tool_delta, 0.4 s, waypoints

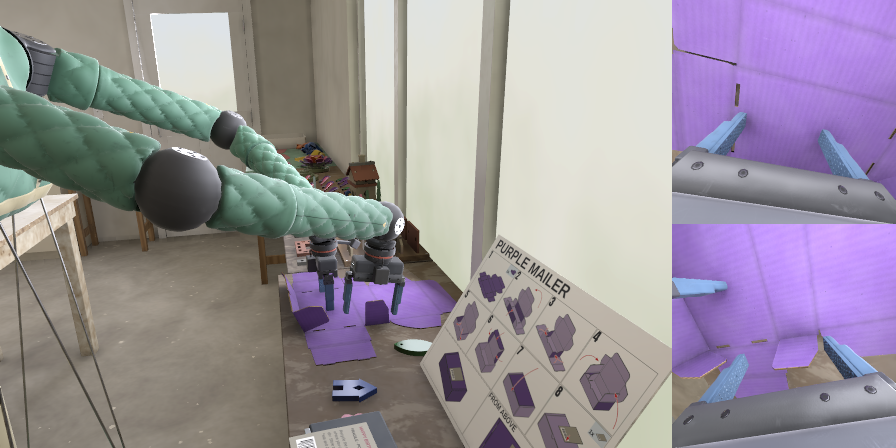R 61 512 1011, -16 99 -3, 97 16 19, 104. L -46 545 1149, 0 100 0, 18 0 -98, 100. Base. Camera 560, -1 29 96, 100 4 0

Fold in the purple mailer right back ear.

R500501503500500500500 L497499516503500500501 B500500500
